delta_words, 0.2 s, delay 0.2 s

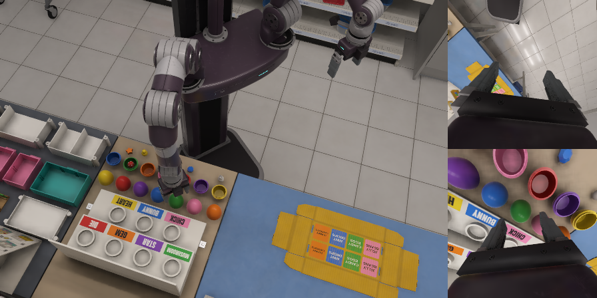R -134 1332 568, 0 100 1, 89 -1 45, 70. L 419 981 872, 0 100 0, 85 0 52, 94. Base. Camera 1405, 3 87 49, 100 -3 0

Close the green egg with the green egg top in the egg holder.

R left 1 down 4 away 1 L right 0 tipaway 0 B500500500
